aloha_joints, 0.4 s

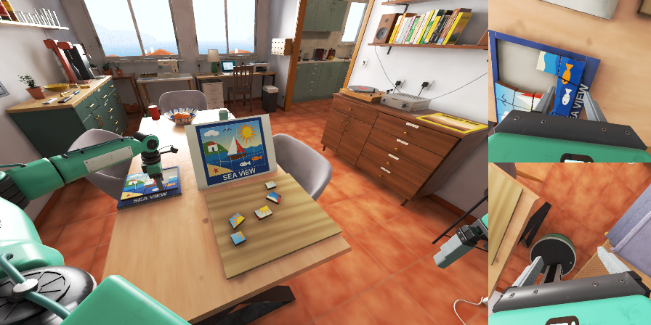R joints 101 65 -79 128 -73 103 -115, 425 -285 253, 0 0 -100, 0 -100 0, 110. L joints 59 82 -65 91 86 -85 -34, 506 612 58, 0 0 -100, -67 -74 0, 57. Torso joints 533. Base. Camera 134 38 580, 74 34 -58, 41 -91 0
[1.032, 1.435, -1.127, 1.592, 1.494, -1.481, -0.589, 0.52, 1.763, 1.131, -1.385, 2.228, -1.281, 1.802, -2.004, 1.00, 0.533, 0.000, 0.000, 0.000]

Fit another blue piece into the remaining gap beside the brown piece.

[1.038, 1.361, -1.095, 1.795, 1.454, -1.553, 0.096, 0.52, 1.763, 1.131, -1.385, 2.227, -1.281, 1.802, -2.004, 1.00, 0.532, 0.000, 0.000, 0.000]
